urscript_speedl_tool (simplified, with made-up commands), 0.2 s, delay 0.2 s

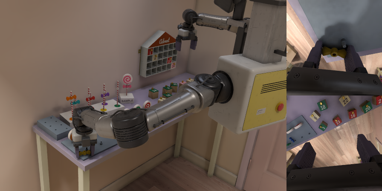R 269 416 1624, 0 100 0, 87 0 50, 94. L -194 741 1034, 0 100 0, 94 0 34, 51. Base. Camera 764, 3 41 91, 100 -7 0

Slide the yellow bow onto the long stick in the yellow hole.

right: speedl(in_tool([0.000, 0.000, 0.000, 0.00, 0.00, 0.00]), a=5)
right: rq_move(0)
left: speedl(in_tool([0.000, 0.000, -0.038, 0.00, 0.00, 0.00]), a=5)
left: rq_move(128)
set_base([0.000, 0.000, 0.00])
